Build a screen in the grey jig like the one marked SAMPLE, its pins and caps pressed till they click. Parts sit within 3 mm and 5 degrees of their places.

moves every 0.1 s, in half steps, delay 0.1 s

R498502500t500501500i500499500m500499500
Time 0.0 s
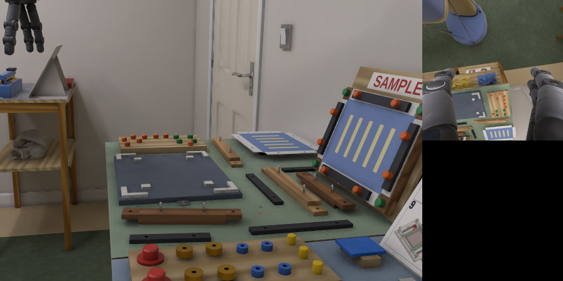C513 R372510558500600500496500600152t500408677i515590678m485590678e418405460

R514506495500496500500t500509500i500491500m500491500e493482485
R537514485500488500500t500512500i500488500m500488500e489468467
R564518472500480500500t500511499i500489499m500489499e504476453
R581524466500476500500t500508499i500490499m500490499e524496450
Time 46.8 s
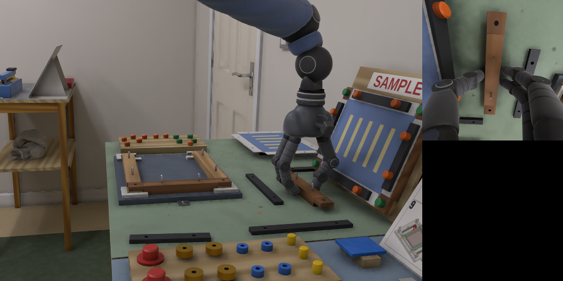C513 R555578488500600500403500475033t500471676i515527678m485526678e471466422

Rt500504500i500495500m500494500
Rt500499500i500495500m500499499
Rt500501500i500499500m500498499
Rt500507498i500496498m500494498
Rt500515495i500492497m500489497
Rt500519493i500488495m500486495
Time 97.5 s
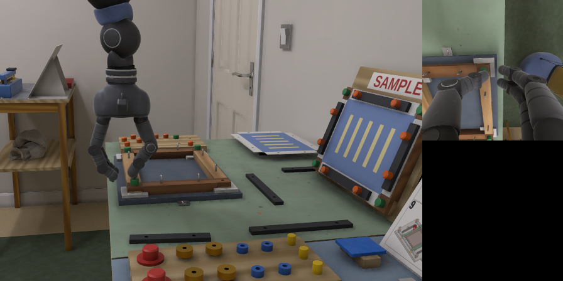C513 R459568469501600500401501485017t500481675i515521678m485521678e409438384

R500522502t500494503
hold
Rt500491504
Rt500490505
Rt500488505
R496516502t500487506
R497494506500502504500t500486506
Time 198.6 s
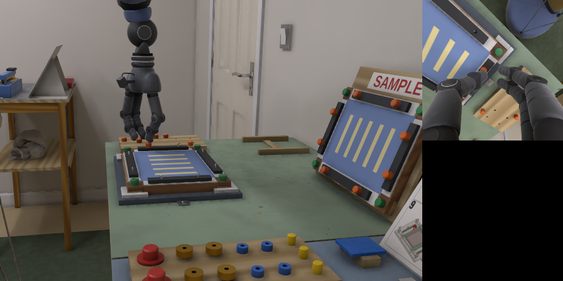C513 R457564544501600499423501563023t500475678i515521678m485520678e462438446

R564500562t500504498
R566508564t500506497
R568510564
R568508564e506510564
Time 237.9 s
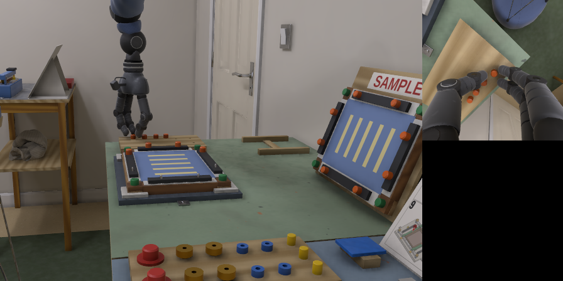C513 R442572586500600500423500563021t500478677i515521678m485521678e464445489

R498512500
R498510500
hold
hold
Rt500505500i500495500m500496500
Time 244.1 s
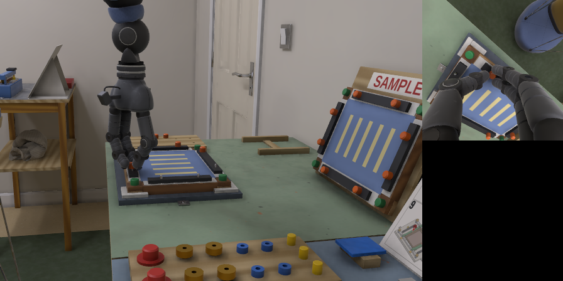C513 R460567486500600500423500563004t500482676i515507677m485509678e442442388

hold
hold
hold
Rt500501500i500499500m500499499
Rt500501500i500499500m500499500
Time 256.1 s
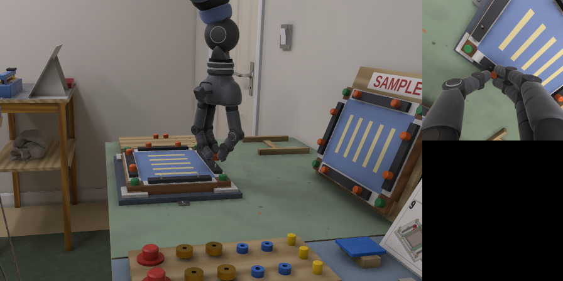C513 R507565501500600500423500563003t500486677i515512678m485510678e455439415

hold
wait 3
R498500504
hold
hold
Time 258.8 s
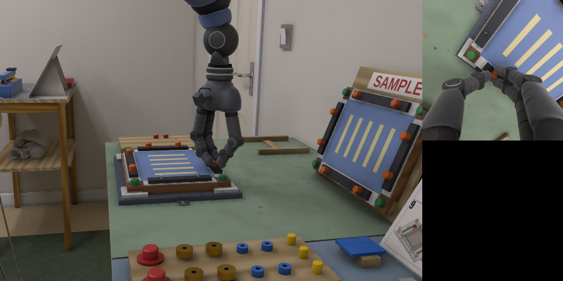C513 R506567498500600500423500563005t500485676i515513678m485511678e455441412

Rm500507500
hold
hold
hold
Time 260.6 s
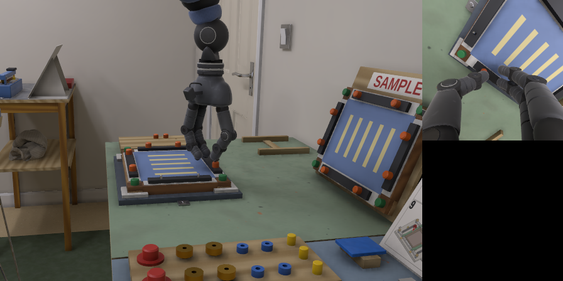C513 R502565501501600499423501564017t500481675i515520678m485521678e454439413

Rt500495503
hold
Rt500493504
hold
R496514502t500492504
R495492509t500491505
R492468519t500491505e495480507
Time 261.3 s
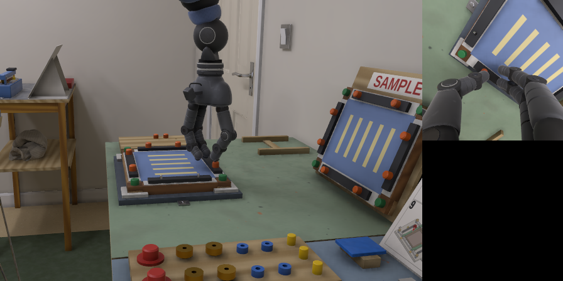C513 R502565501501600499423502564017t500481675i515520678m485521678e455439413

R478462548t500496502e500474526
R463468580t500503498e511478549
R455488597t500505497e520492564
R455502601e523500572
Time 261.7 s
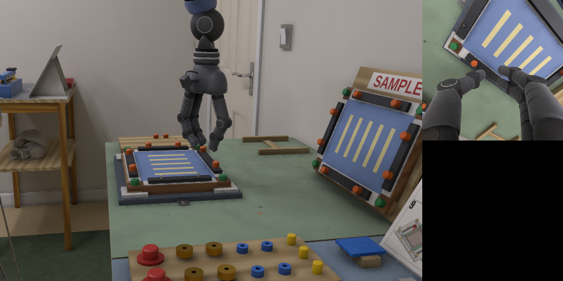C513 R498559511500600500423500563024t500474679i515520678m485521678e455435419

R455510599e523506574
R453510601e523508576
R455508601e521508578
R455510603e520510583
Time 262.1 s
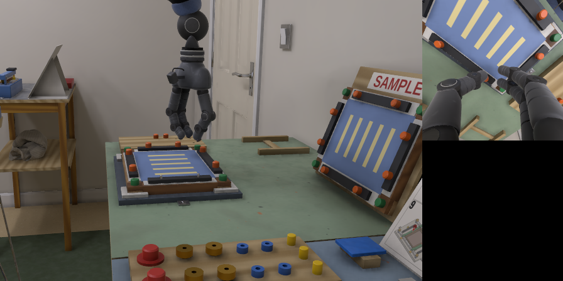C513 R488560532500600499423501564020t500478677i515520678m485521678e460435436

R455510601e516510583
R455510601e514510583
R453508601e510512587
R453510599e508514586
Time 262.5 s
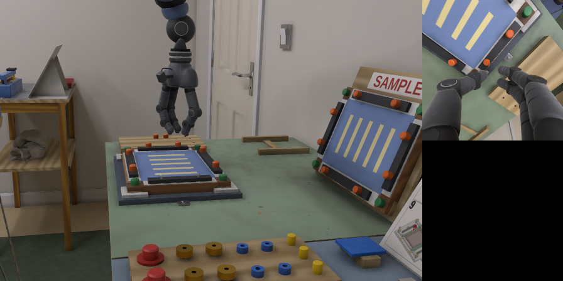C513 R479562554500600500423500564020t500478677i515520678m485521678e463437455

R453510603e504514590
R455510603e500512592
R455510599e496512591
R456510594e494512587
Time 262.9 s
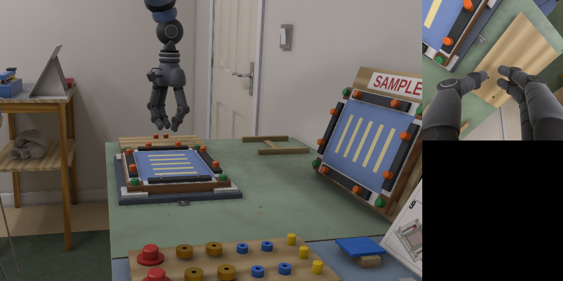C513 R469564575500600499423500563020t500478677i515520678m485521678e464439475

R465516578
R475520555
R486514527
hold
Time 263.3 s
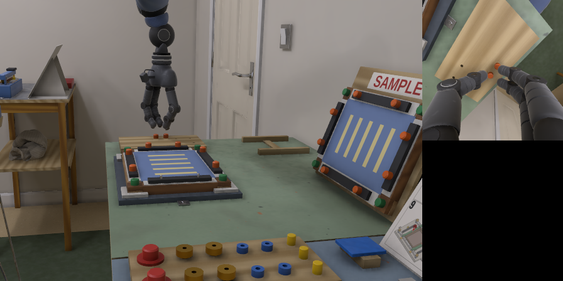C513 R462567592500600499423500564020t500478677i515520678m485521678e462442491

hold
hold
hold
hold
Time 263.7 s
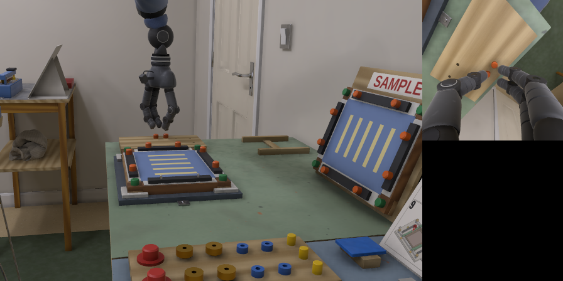C513 R462567593500600500423500563020t500478677i515520678m485521678e462443492

hold
R498502498
hold
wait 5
R489510491
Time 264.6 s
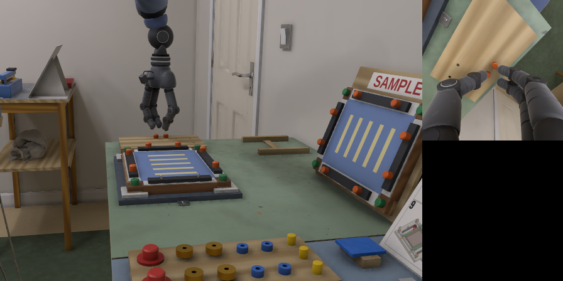C513 R462567592500600500423500563020t500478677i515520678m485521678e462443491

R482518482
R485518485
R493514495
R498514500
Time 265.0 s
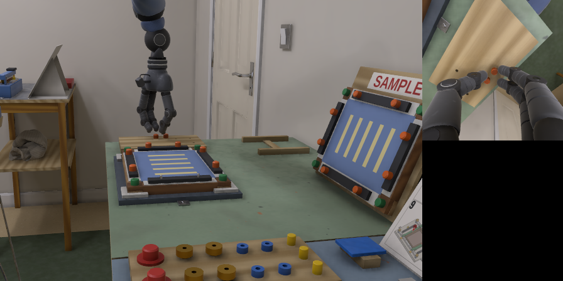C513 R459570590500600500423500563020t500478677i515520678m485521678e463444490

R498514502
R498516502
R498516500
R498512500
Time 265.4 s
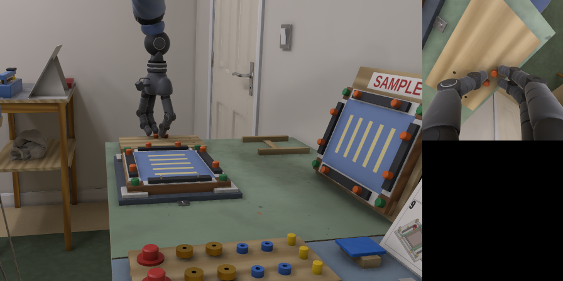C513 R459573590500600500423500563020t500478677i515520678m485521678e464446490

R498508500
hold
hold
Rt500505500i500496500m500495500
hold
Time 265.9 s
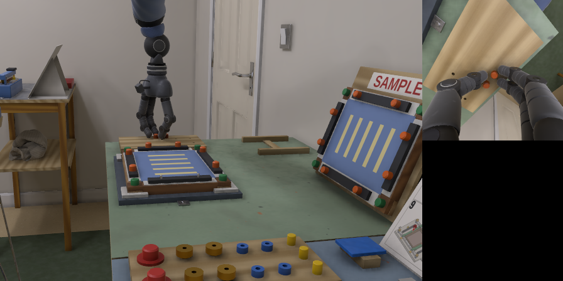C513 R459574590500600500423500563020t500478676i515520678m485521678e464447490

hold
Rt500505500i500496500m500495500
Rt500505500i500496500m500495500
Rt500505500i500496500m500495500
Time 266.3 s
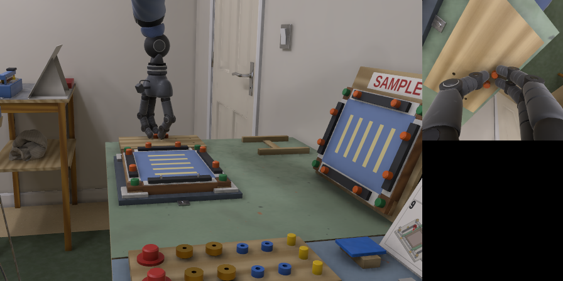C513 R460574590501600500423501564012t500482677i515516678m485515678e464447490

Rt500499500i500496500m500495500
Ri500496500m500495500
Ri500496500m500495500
Ri500495500m500501500
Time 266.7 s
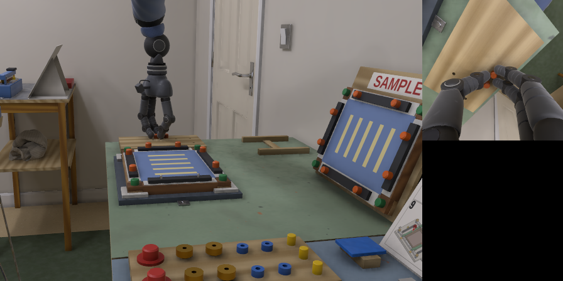C513 R459574590501600500423501563006t500483677i515512678m485510678e464447490

Rt500503499i500500499m500499499
Rt500504499i500500499m500498499
hold
hold
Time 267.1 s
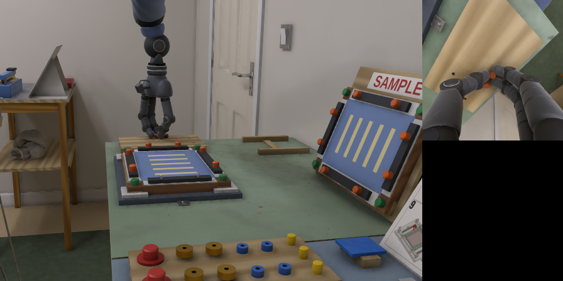C513 R459574590500600500423500563005t500483676i515510678m485509678e464447490

R498486500
R500464496
R508446475e493458465
R515444448e493454442
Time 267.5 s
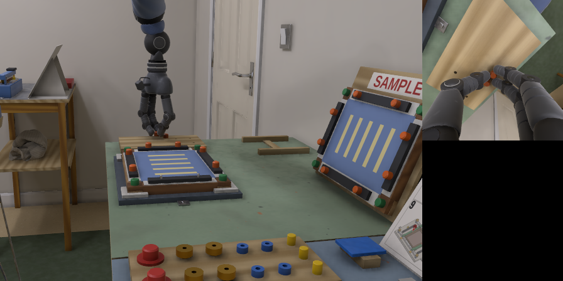C513 R460570589500600500423500563004t500484676i515511678m485509678e464445489

R525464423e499470422
R530488409e504488409
R533498403e503494405
R535500400e501494405
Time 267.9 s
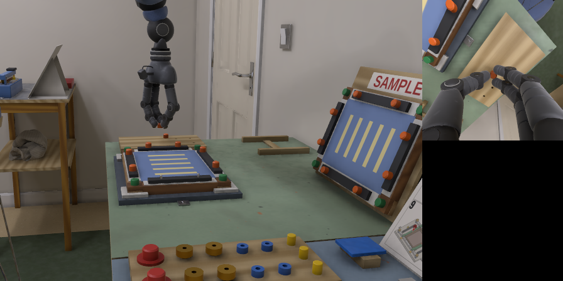C513 R465562575500600500423500563004t500484676i515511678m485509678e463438473

R533502401e498496408
R531502403e494496408
R531502403e490498411
R533502403e488498413
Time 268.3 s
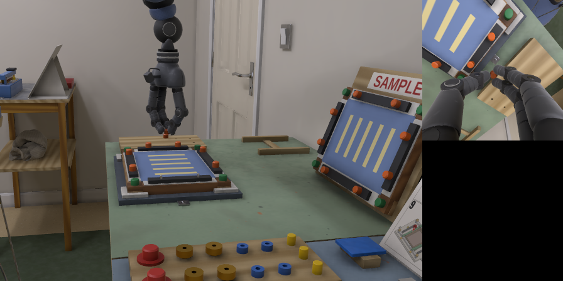C513 R472562553500600500423500563004t500484676i515511678m485509678e463437452

R533502403e484498413
R533502403e482498415
R533500405e480502417
R533500405e477500420
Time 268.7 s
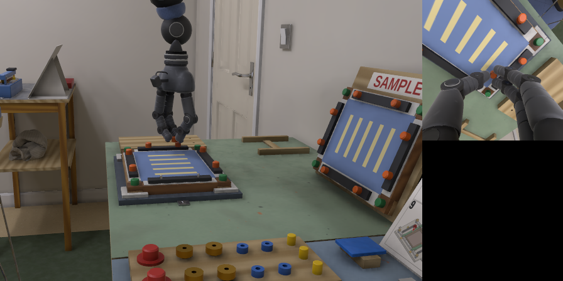C513 R480562531500600501423500563004t500484676i515511678m485509678e460437433

R533502403e473498422
R531500403
R533500403
R533502405
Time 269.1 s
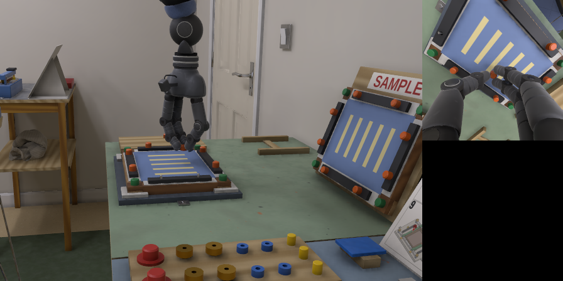C513 R487562510500600501423500563004t500484676i515511678m485509678e454437415

R533502405e470502434
R530504411e471500442
R524508430e478506456
R515514448e487512471
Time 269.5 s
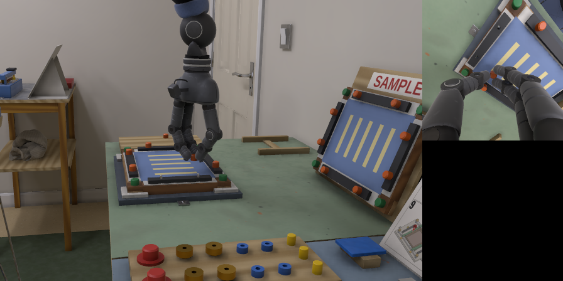C513 R495563489500600501423499563004t500484676i515511678m485509678e448438400

R508510473
hold
hold
hold
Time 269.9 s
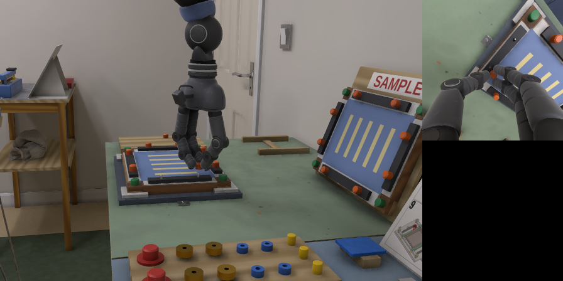C513 R497565482500600500423500563004t500484676i515511678m485509678e446440395

hold
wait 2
R498500504
hold
hold
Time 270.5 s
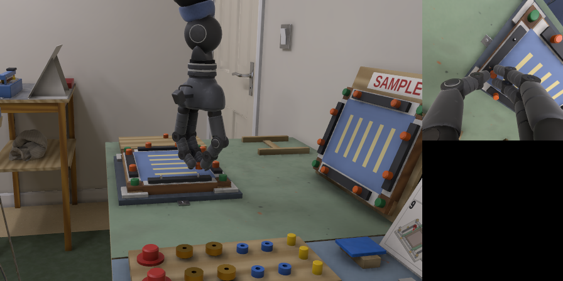C513 R497565482500600500423500563004t500484676i515511678m485509678e446439396

hold
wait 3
R497500488
R496500476
R496502480
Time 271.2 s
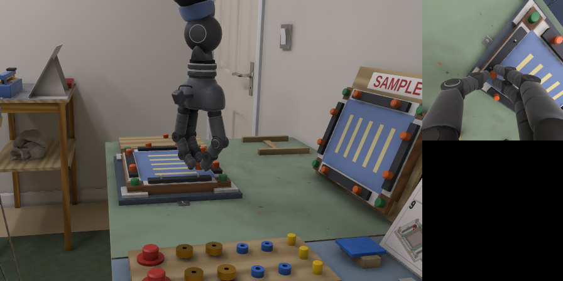C513 R497565481500600500423500563004t500484676i515511678m485509678e445440395

R497506492
R498508502
R498510504
R498510502
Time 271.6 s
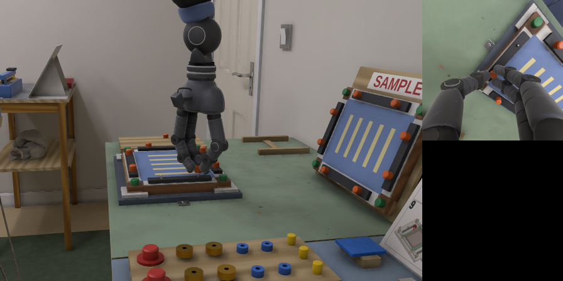C513 R497566479500600500423500563004t500484676i515511678m485509678e445440393

R498508500
R498506500
hold
hold
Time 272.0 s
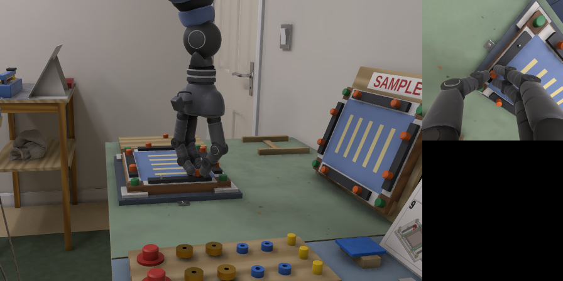C513 R497568479500600500423500563004t500484676i515511678m485509678e445442393

hold
Rt500502499m500499499
Rt500499500i500503500m500504500
Rt500496500i500508500m500509500
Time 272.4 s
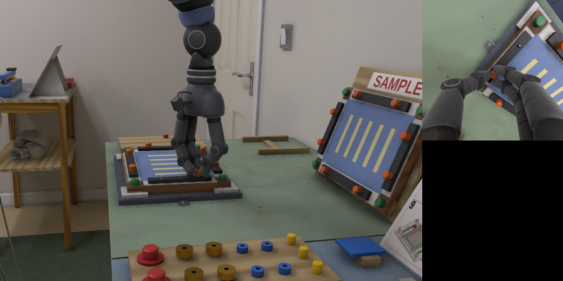C513 R497568479500600500423500563004t500484676i515511678m485509678e445442393

Rt500495500i500509500m500510500
Rm500508500
hold
Rt500499500
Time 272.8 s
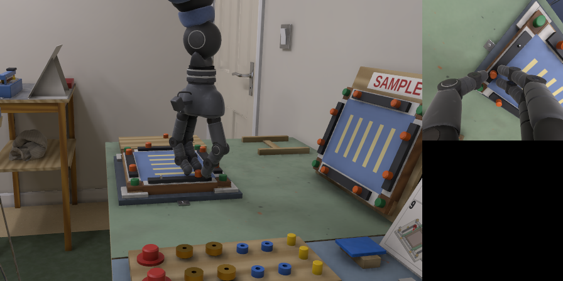C513 R497568479500600500423500563018t500479676i515520678m485519678e445442393

hold
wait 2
R498488502
R496476504
R487476511
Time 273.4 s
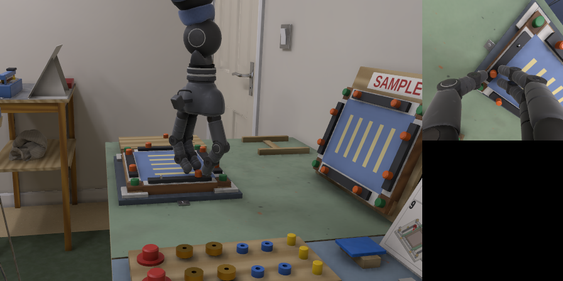C513 R497566479500600500423500563020t500478676i515520678m485520678e445441393

R478488520e499486506
R474498522
R478504520
R487512509
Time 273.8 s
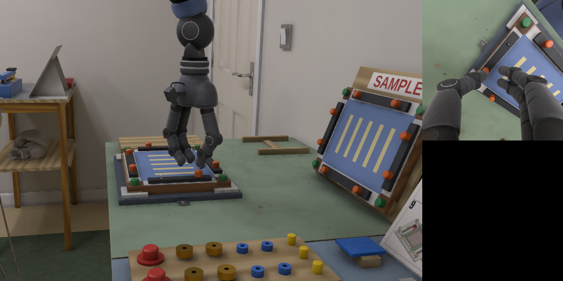C513 R493564482500600500423500563020t500478676i515520678m485520678e444438394

R496518502
R500518500
R500520500
R500520500
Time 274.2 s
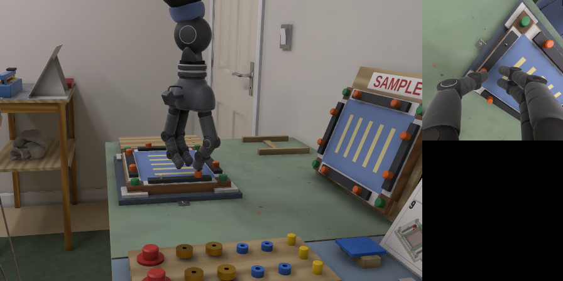C513 R492565482501600500423501564018t500480675i515520678m485520678e445440394

R500520500t500497502
Rt500496503
Rt500494504
Rt500493504
Rt500492504
R496516504t500491504
R495496509t500490505
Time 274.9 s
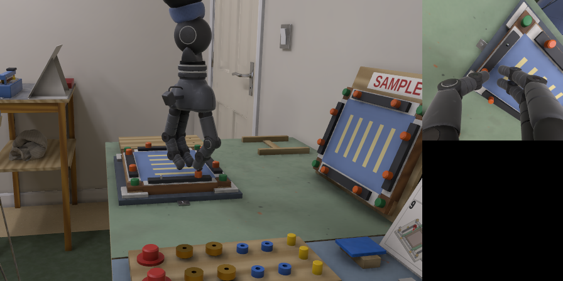C513 R493566482501600499423502564016t500482675i515520678m485520678e445440395

R493472517
R490462545t500493503e504476526
R481466578t500503498e517472551
R477484599t500505497e530484570
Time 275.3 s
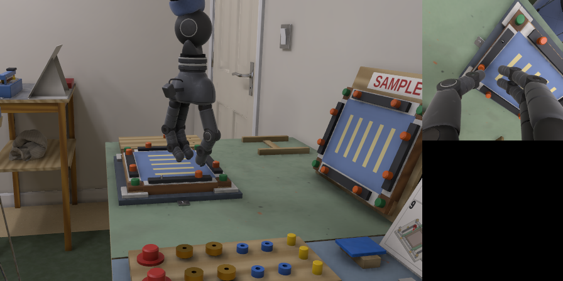C513 R492561486500600500423500564026t500472679i515520678m485520678e446437397

R477500602e535496573
R479508600t500502499e537502575
R477508601t500501500e535504577
R477506601e531504579
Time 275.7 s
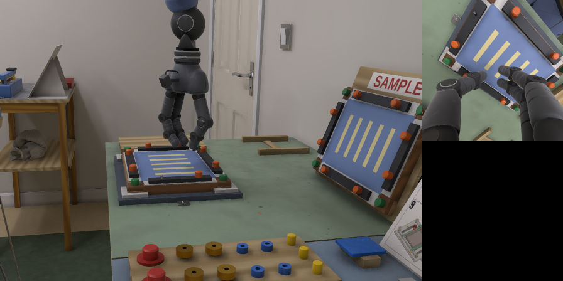C513 R487559507500600500423500563021t500477677i515520678m485520678e453435413

R477508601e529506580
R477508602e528506584
R477508602e524506584
R477508602
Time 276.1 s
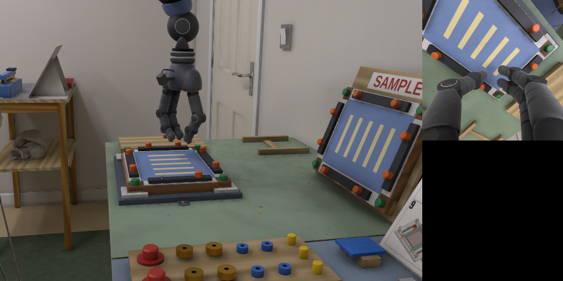C513 R483561529500600499423500564020t500478677i515520678m485520678e459435432

R477508601
R477508601
R477508602e512508591
R477508601e506504592
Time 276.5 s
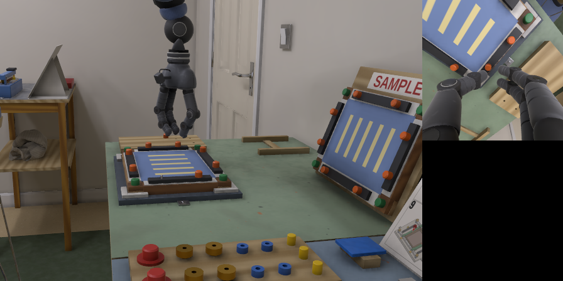C513 R478562551500600499423500563020t500478677i515520678m485520678e463438452

R475506603
R477508601
R477508601
R477510599e494512591
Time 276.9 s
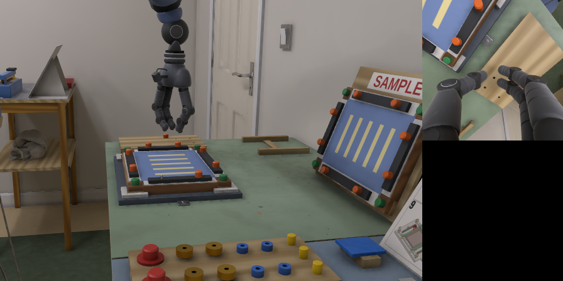C513 R474564572500600499423500563020t500478677i515520678m485520678e464440472

R478510594e492510587
R483514576
R487518553
R492514527
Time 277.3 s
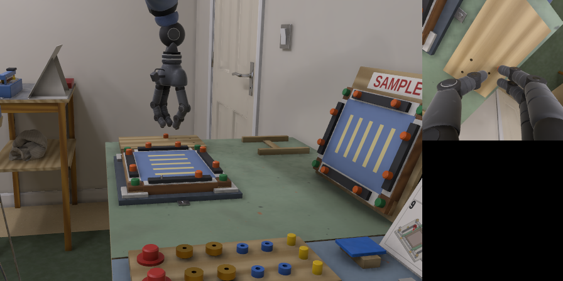C513 R470566592500600499423500563020t500478677i515520678m485520678e463442491

hold
R498500500
hold
hold
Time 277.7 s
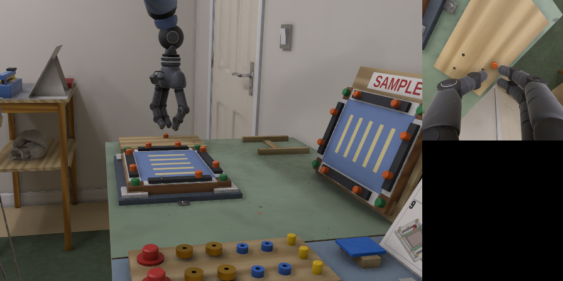C513 R469567595500600500423500563020t500478677i515520678m485520678e462444494

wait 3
R500502498
hold
hold
R498500500
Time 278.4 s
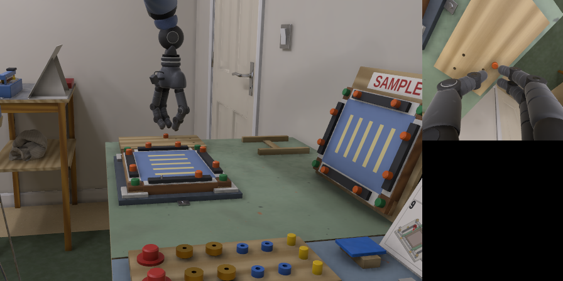C513 R469567595500600500423500563020t500478677i515520678m485520678e463444494

hold
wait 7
R487508491
R480516484
R485516485
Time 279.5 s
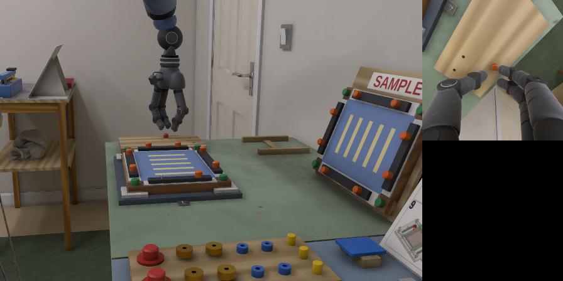C513 R468568594500600500423500563020t500478677i515520678m485520678e463444493

R491514495
R496514500
R498516502
R498514502
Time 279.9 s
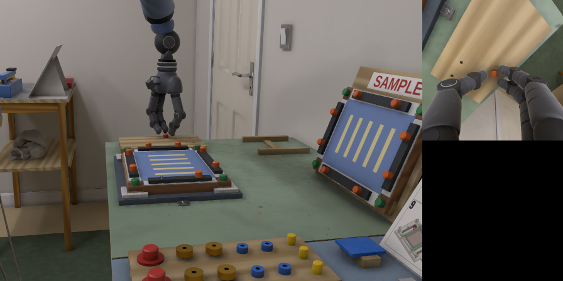C513 R467571592500600500423500563020t500478677i515520678m485520678e464446492

R498514500
R498512500
R498508500
hold
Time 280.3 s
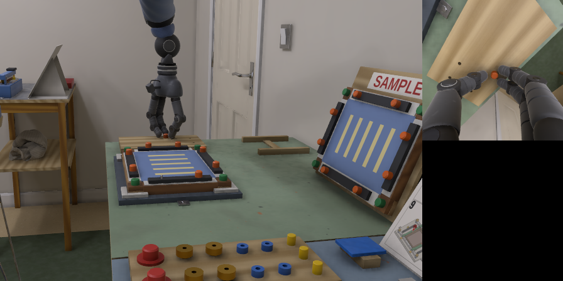C513 R467574592500600500423500563020t500478677i515520678m485520678e464448492

hold
R498506502t500505500i500496500m500495500
hold
Rt500505500i500496500
Rt500500499i500496500m500495500
Rt500499500i500496500m500495500
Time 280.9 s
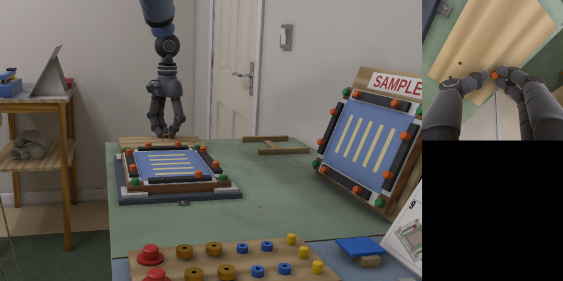C513 R467574592501600500423501564013t500481677i515517678m485516678e464448492

Ri500496500m500495500
Ri500496500m500495500
Ri500496500m500495500
Ri500496500m500496500
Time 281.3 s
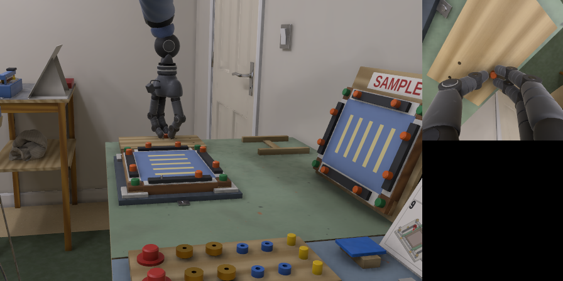C513 R467574592500600500423501563009t500480676i515512678m485511678e464448492

Ri500496500
Rt500503499i500499499m500499499
Rm500499499
Rt500504499i500499499m500499499
